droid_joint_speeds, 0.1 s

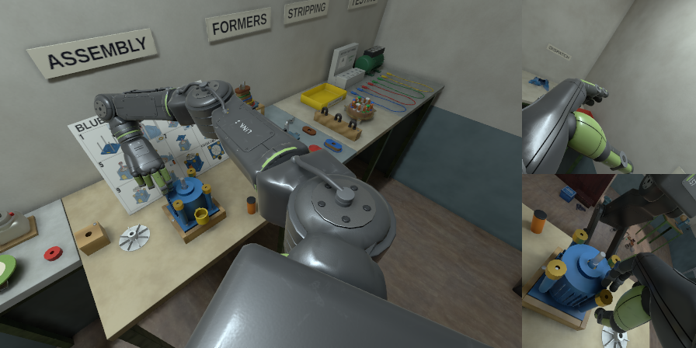R joints 88 37 -104 46 123 -114 -145, 479 -338 961, -7 4 -100, -90 42 8, 33, tips 15 23 124, 23 71 126, 6 71 125, -10 40 66, -21 39 59. L joints 14 109 26 137 43 -73 150, 433 336 1411, 95 -26 -16, -30 -91 -29, 96, tips 15 12 123, 21 -106 124, 4 -106 125, -13 -107 122, -28 -104 102. Torso joints 457. Base. Head -65 45. Camera 57 -73 1428, 30 -64 -71, -91 -43 0

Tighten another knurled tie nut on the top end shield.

[0.00, 0.00, 0.00, 0.00, 0.00, 0.00, 0.00, 0.73, -0.002, 0.058, 0.000, 0.001, -0.078, -0.007, 0.000, -0.058, 0.001, 0.000, 0.000, 0.000, 0.000, 0.000, 0.000, 0.00, 0.00, 0.00, 0.00, 0.00, 0.00, 0.00, 0.00, 0.000, 0.000, 0.000, 0.000, 0.000, 0.000, 0.000, 0.000, 0.000, 0.000, 0.000, 0.000, 0.000, 0.000, 0.000, 0.000, 0.000, 0.000, 0.00, 0.00, 0.00]
